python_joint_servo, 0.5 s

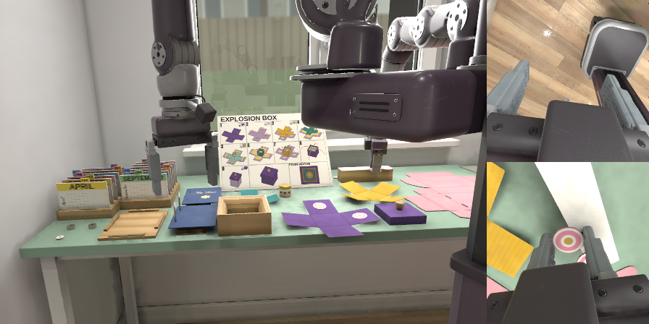R joints 28 87 -12 79 -7 16 -73, 507 -430 60, 13 -11 -99, 77 -62 17, 39. L joints 48 27 26 127 -25 0 -23, 231 381 207, 0 0 -100, 0 -100 0, 94. Torso joints 829. Base. Camera -323 535 375, 87 -43 -23, -45 -89 -3
right.servo_j([0.482, 1.520, -0.214, 1.386, -0.116, 0.283, -1.266])
right.gripper.move(0.039)
left.servo_j([0.844, 0.479, 0.446, 2.213, -0.445, 0.003, -0.399])
left.gripper.move(0.094)
torso.move(0.829)
base.move(0.000, 0.000, 0.000)

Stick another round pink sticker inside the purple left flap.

right.servo_j([0.391, 1.313, -0.155, 1.655, -0.263, 0.175, -1.028])
right.gripper.move(0.035)
left.servo_j([0.844, 0.480, 0.444, 2.215, -0.445, 0.003, -0.399])
